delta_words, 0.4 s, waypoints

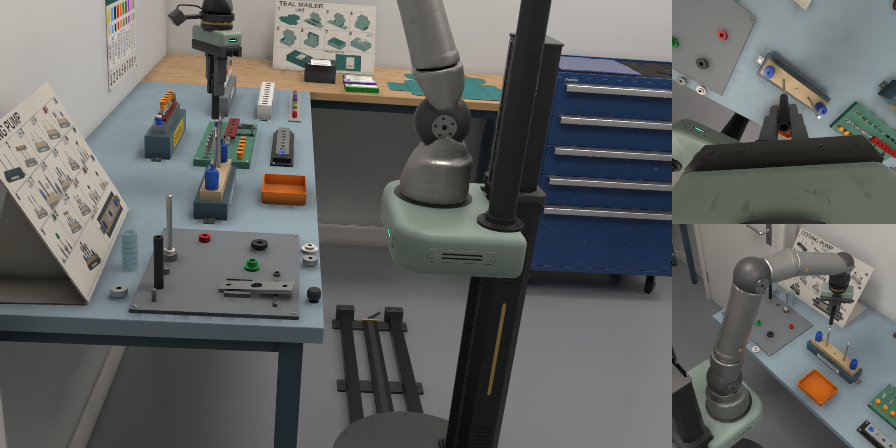R -222 345 1569, 0 100 1, -67 -1 74, 15. Base. Camera 598, 3 37 93, 100 -7 0

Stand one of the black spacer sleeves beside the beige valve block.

R down 9 tipaway 0 close 15 B500500500
